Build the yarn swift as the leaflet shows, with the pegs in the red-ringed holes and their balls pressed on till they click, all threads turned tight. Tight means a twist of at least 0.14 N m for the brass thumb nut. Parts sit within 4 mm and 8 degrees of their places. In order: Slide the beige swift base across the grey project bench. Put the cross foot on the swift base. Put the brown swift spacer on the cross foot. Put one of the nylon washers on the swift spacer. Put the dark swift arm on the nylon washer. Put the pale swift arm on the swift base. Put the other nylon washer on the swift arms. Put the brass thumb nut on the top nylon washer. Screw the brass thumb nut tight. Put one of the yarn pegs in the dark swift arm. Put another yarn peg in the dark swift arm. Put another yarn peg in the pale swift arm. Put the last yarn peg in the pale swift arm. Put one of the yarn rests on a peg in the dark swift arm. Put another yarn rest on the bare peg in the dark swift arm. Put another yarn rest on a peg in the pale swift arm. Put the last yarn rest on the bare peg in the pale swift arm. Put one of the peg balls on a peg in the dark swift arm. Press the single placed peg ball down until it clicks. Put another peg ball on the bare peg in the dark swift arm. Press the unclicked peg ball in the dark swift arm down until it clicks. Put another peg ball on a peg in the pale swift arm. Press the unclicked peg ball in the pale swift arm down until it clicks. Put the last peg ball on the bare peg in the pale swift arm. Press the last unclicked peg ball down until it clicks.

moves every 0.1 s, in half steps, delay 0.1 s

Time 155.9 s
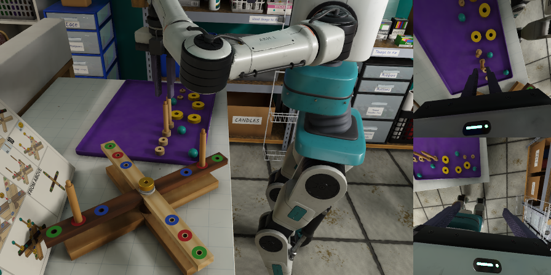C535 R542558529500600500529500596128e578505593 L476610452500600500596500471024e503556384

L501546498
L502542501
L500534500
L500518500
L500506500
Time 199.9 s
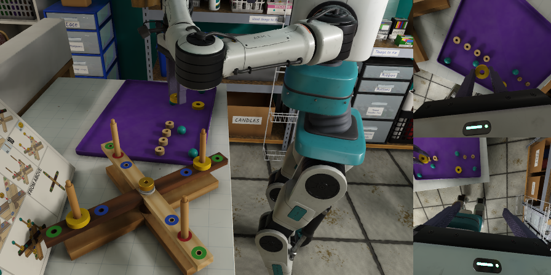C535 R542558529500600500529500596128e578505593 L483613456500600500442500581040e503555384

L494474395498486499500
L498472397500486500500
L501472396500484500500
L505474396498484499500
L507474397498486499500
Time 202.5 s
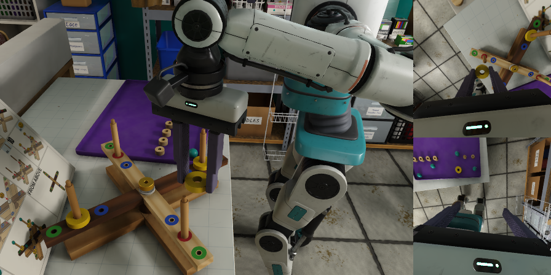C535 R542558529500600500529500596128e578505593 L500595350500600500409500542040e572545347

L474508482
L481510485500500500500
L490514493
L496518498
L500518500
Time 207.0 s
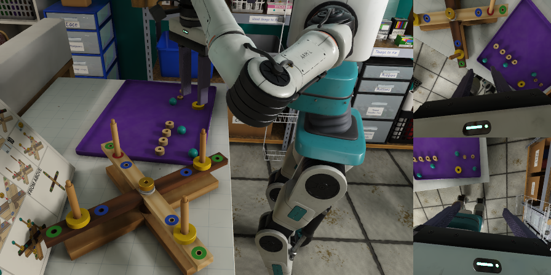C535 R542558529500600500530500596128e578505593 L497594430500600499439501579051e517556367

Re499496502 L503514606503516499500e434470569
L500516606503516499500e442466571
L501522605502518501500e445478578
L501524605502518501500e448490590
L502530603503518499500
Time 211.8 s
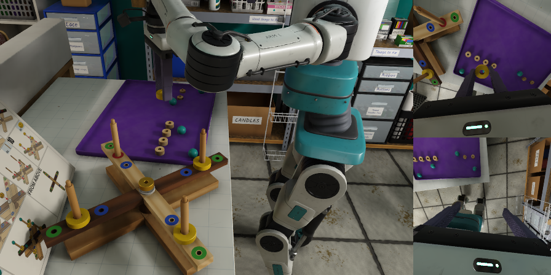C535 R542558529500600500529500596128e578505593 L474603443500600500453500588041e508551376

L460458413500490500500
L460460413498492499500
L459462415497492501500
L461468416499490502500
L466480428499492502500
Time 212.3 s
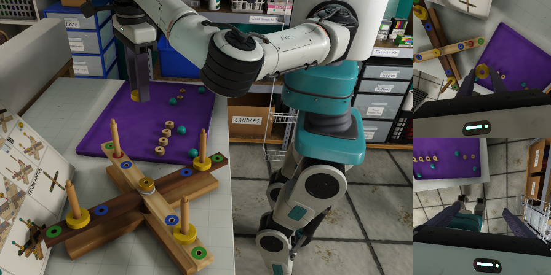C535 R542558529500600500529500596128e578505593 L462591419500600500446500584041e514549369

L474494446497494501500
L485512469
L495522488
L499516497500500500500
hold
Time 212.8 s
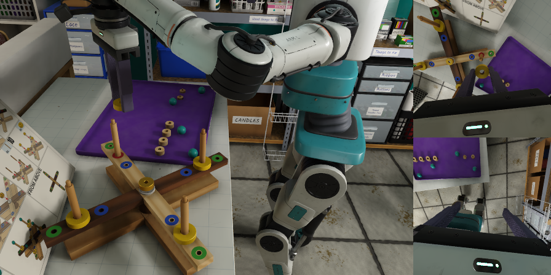C535 R542558529500600500529500596128e578505593 L458593409500600500443500582041e515550368

hold
hold
hold
L489504494
L480508487
L474512484
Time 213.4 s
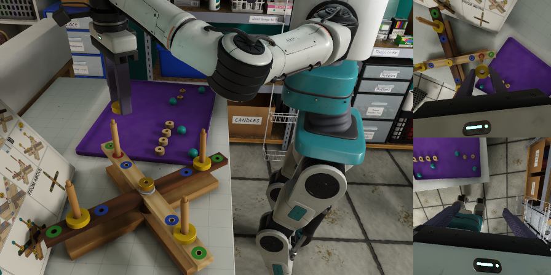C535 R542558529500600500529500596128e578505593 L456593408500600500443500582041e515550368

L474514484
L485516490
L496516495
L499516497
L498516499
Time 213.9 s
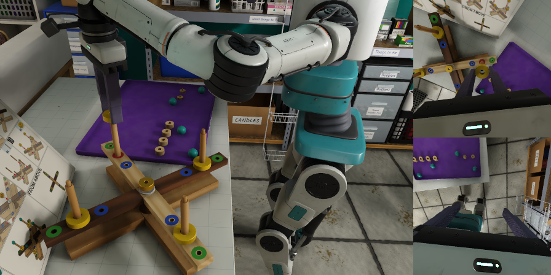C535 R542558529500600500529500596128e578505593 L452597405500600500443500582041e514551369

L500516500
L500514500
L500510500
L500508500
hold
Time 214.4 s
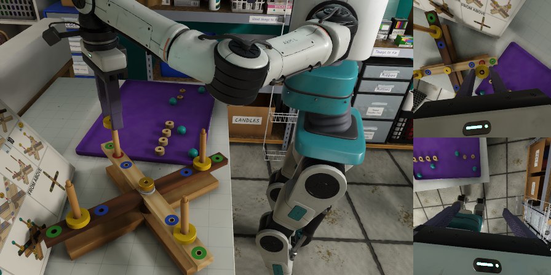C535 R542558529500600500529500596128e578505593 L452601405500600500443500582041e515552368

hold
hold
L500514500
L500530500
L500544500
L500552500
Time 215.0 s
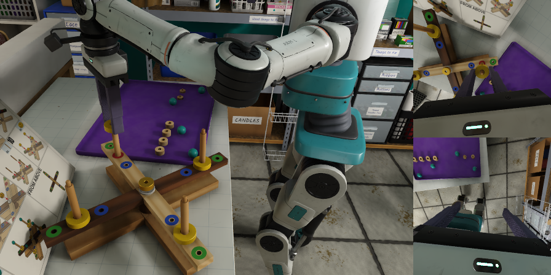C535 R542558529500600500529500596128e578505593 L452606405500600500443500582041e515554368

L500556500e506508492
L500554500
L500542500
L500534500
L500526500
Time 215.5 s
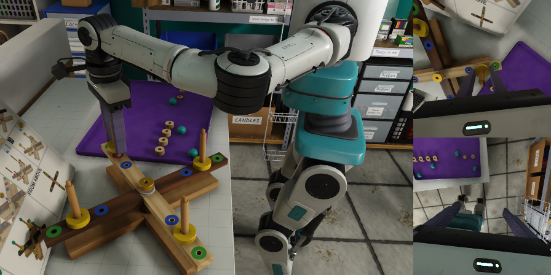C535 R542558529500600500529500596128e578505593 L452619405500600500443500582041e516556367

L500520500500500500511
hold
hold
hold
hold
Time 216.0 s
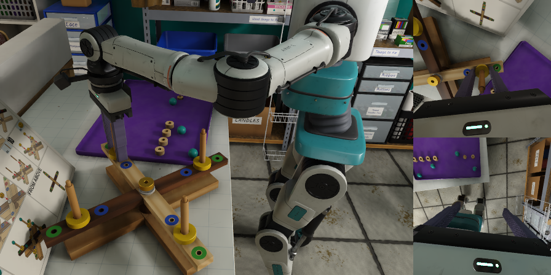C535 R542558529500600500529500596128e578505593 L452623405500600500443500582052e516557367

hold
L500498500
L500486500
L500468500
L500442500
L500422500
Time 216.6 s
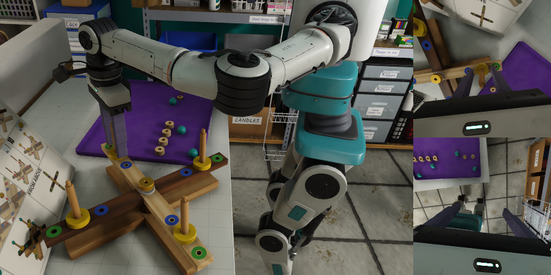C535 R542558529500600500529500596128e578505593 L452615405500600500443500582052e516555367

L500412500
L500412500
L502430505500500500500
L501452514
L506478535
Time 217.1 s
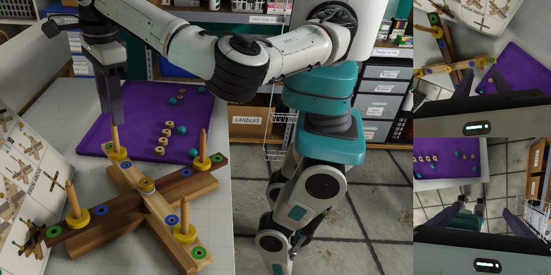C535 R542558529500600500529500596128e578505593 L452595407500600500443500582052e514550369

L513498557499502502485
L522518575496504503500e484500517
L528530585498504504500e484504517
L534540586499504502500e483508518
L541544581499504502500e483512518
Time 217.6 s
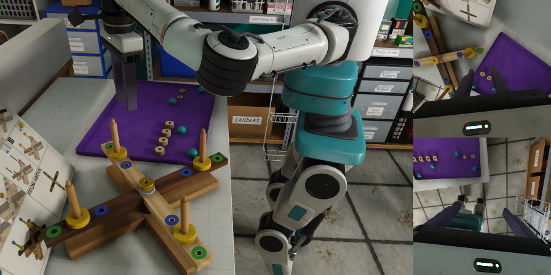C535 R542558529500600500529500596128e578505593 L459600426497600498445500584037e510551374

L546546576499504502500e488510514
L552548573501504503500e487512516
L557548568501504503500
L562548562498502504500
L565552557498502504500
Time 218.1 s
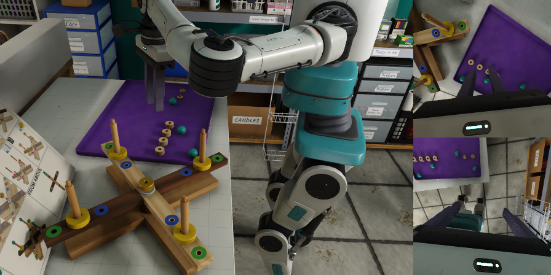C535 R542558529500600500529500596128e578505593 L471612444494600497448500585037e507554378

L564554550499504502500
L556556539
L544554528500502500500
L524546515
L508534506
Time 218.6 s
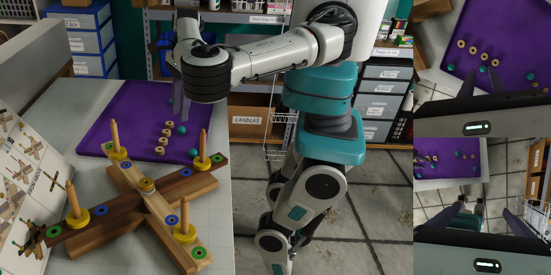C535 R542558529500600500529500596128e578505593 L486627455492600495450500586037e503560383

L500520500
hold
hold
hold
L500510500
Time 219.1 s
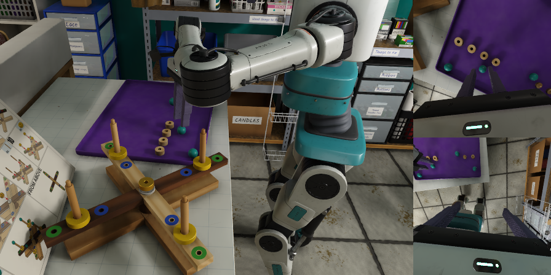C535 R542558529500600500529500596128e578505593 L486630455493600496450500586037e503562384

L501522503
L501532503
L499534502
L500530500
L500524500
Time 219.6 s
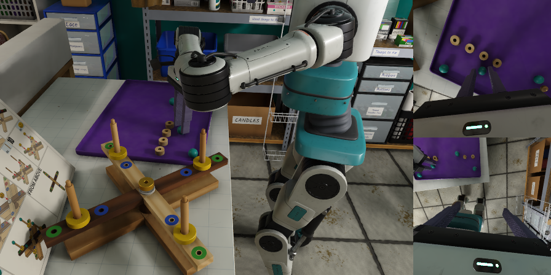C535 R542558529500600500529500596128e578505593 L487638455493600495450500586037e503565384

L500514500
hold
hold
L500500500500500500463
hold
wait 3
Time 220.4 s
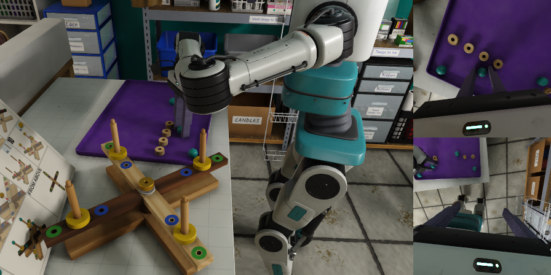C535 R542558529500600500529500596128e578505593 L487640455493600496450500586031e503566384

hold
L500496500
L499486497
L497474492
L497460471
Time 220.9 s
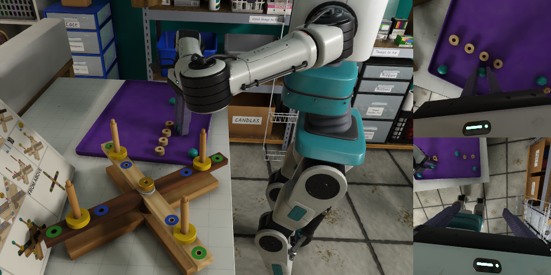C535 R542558529500600500529500596128e578505593 L486637455493600496450500586025e503565384

L496452448500498500500
L491448427500496500500e541464440
L488450417500496500500
L483452412500496500500
L482454409498496499500
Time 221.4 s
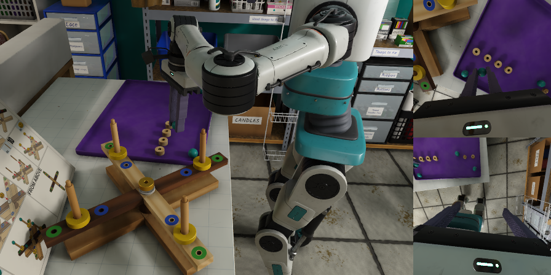C535 R542558529500600500529500596128e578505593 L483623435492600496447499585025e515557368

L479456407498496499500
L476458408498494499500
L473458409
L470458412500496500500
L468460411500496500500
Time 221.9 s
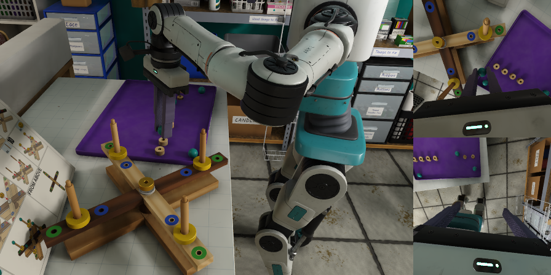C535 R542558529500600500529500596128e578505593 L476611410493600496444500583025e530554357

L465462412497494501500
L463462412497494501500
L460462413
L457462414499496502500
L454462415499494502500
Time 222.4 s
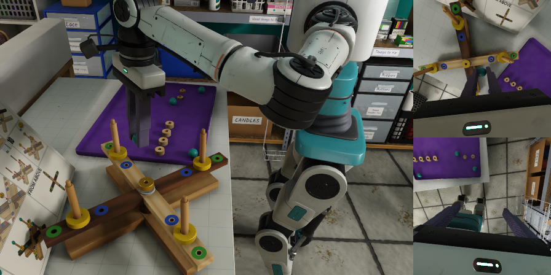C535 R542558529500600500529500596128e578505593 L466601386493600496440500580025e534553354

L452464416
L452466416497496501500
L448470418497496501500e469488520
L446474422497496501500e463486523
L452484436497496501500e465486524
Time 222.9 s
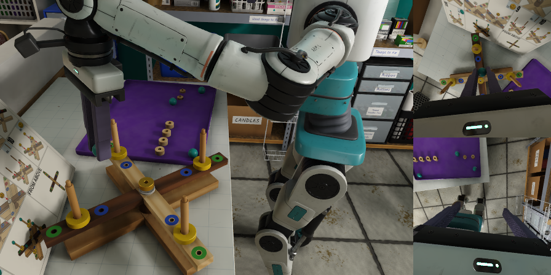C535 R542558529500600500529500596128e578505593 L453592364494600496437500578025e527551359

L463498454497496501500
L478512473
L490522488
L496516498
hold
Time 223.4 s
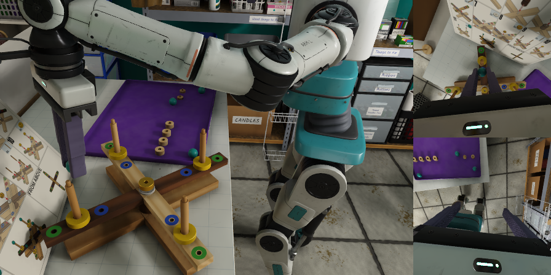C535 R542558529500600500529500596128e578505593 L447594357494600494436500577025e523550361

hold
L500500500
L498500499
L489502490
L481504485
L485506490
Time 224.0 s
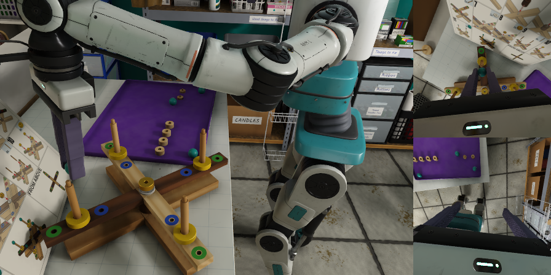C535 R542558529500600500529500596128e578505593 L446595356494600495436500577025e521550363

L494508494499500502500
L499508497
L499508497
L498508499
L500510500
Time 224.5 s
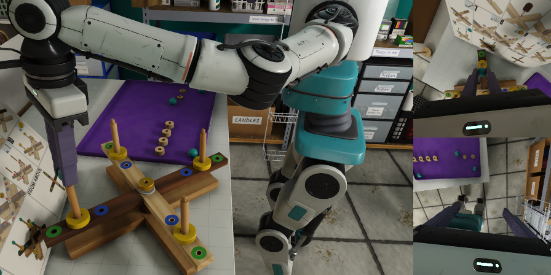C535 R542558529500600500529500596128e578505593 L444597354493600494436500577025e521550363

L502508501
L500508500
L500508500
L500508500
L500506500
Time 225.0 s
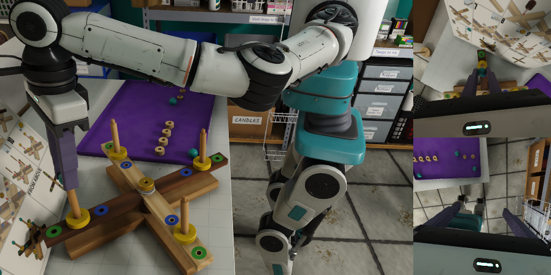C535 R542558529500600500529500596128e578505593 L444599354493600494436500577025e522551362

hold
hold
hold
L500498500500500500511
hold
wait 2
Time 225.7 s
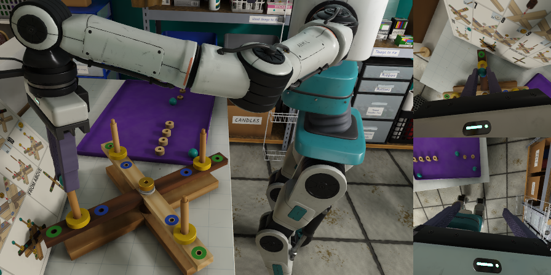C535 R542558529500600500529500596128e578505593 L444599354493600494436500577030e522551362

hold
hold
L500494500
L500482500
L500474500
L502474501
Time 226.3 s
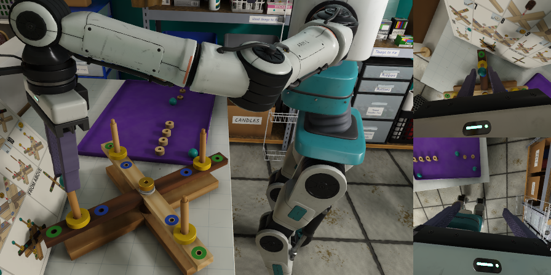C535 R542558529500600500529500596128e578505593 L444597354493600494436500577036e521550363

L500482500
L500492500
hold
hold
L500500500500500500464
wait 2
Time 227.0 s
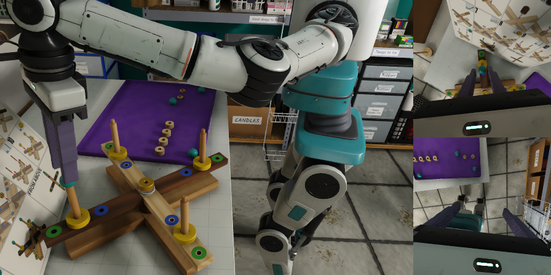C535 R542558529500600500529500596128e578505593 L445594354493600494436500577036e521550363

hold
hold
hold
L498504499
L495514497
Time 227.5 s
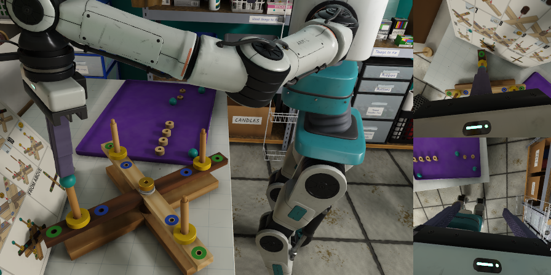C535 R542558529500600500529500596128e578505593 L444594354493600494436500577000e521550363

L494520494
L492522494
L492522494
L494520494
L496520495
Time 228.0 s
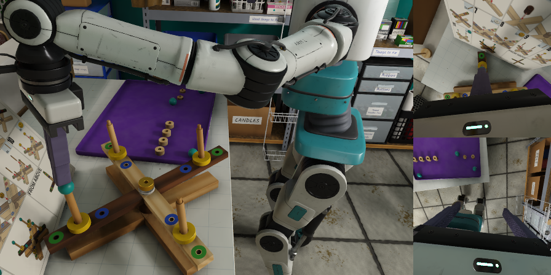C535 R542558529500600500529500596128e578505593 L443598353493600495436499577000e519551364

hold
L500516496
hold
hold
L504506500
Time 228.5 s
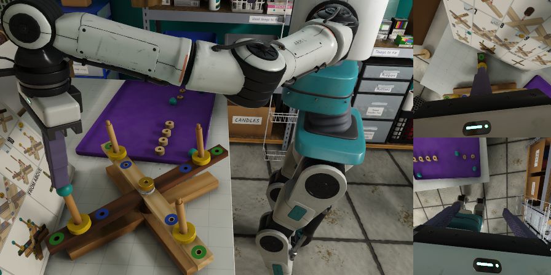C535 R542558529500600500529500596128e578505593 L442599353492600495436499577000e519551364

L508498502
L510490503
L509484505
L508480506
L506478506
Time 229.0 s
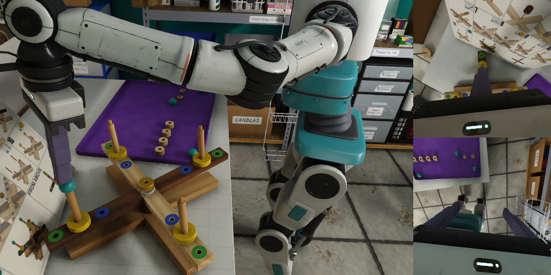C535 R542558529500600500529500596128e578505593 L444596354493600494436500577000e521550363

L507476508
L511476517
L524484540501502498500
L539494563
L549504578501502498500
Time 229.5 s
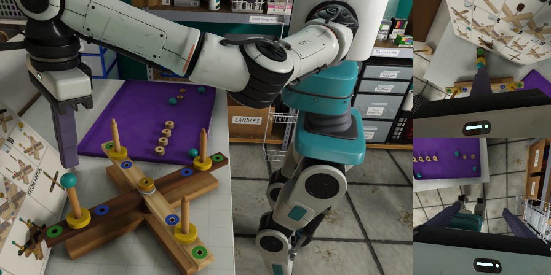C535 R542558529500600500529500596128e578505593 L448591361493600495436500577000e524550361

L554510587
L553516593502502496500
L550518594504502497537
L544520596504502497500
L542522597504502497500
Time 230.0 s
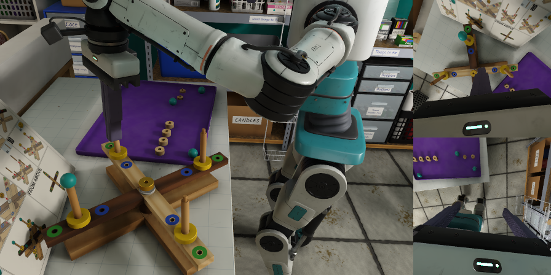C535 R542558529500600500529500596128e578505593 L462594385494600495438500578000e530552357

L539524597
Re500502500 L536524598504502497500e480496512
L533524601502504496500
L531522600502504496500
L528524601
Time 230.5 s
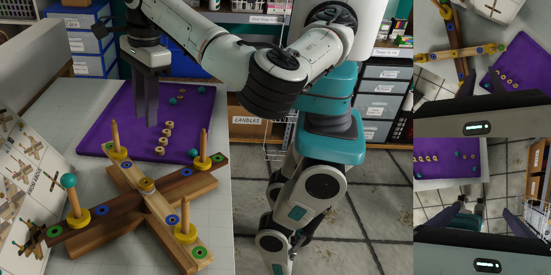C535 R542558529500600500529500596128e578505593 L472600411495600496440500580037e523552361

L524524601504502497500
L519526601
L517526601503502499500e448502552
L514526602503504499500e446502560
L512526601e445506566
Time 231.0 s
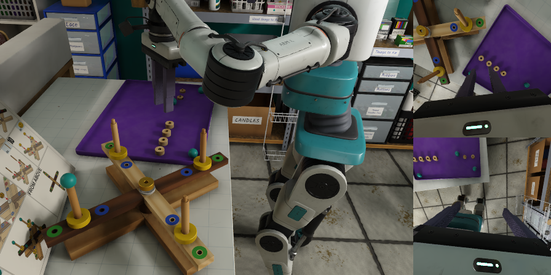C535 R542558529500600500529500596128e578504593 L478607439497600498441500581037e509553375

L508528601501502498500e448508572
L503526601503502499500
L500526602503502499500
L500530602502502496500
L496530602503504499500
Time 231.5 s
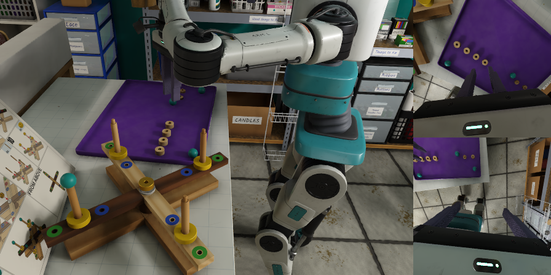C535 R542558529500600500529500596128e578505593 L479615467499600498443501582037e496556398

L492530600
L492532597503502499500
L489534594
L489534576
L492534554502502501500
